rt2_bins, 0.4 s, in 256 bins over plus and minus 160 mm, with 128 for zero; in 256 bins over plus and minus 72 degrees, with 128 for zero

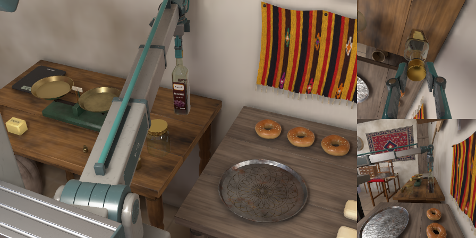R 950 235 289, 1 0 -100, 93 37 0, 31. Camera -529 -526 1202, 71 37 -60, 43 -90 -5

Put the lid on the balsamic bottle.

0 128 127 128 129 128 100 255
